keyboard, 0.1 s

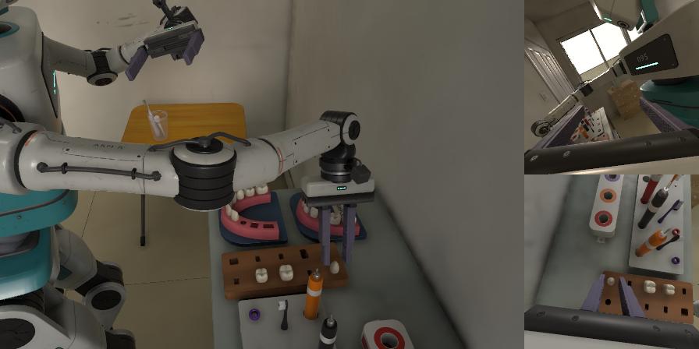R 159 626 567, 5 94 -34, -99 0 -15, 32. L -218 360 869, -6 7 -100, -95 31 8, 128. Base. Camera 690, 1 60 80, 100 -2 0

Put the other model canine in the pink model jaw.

R> f6
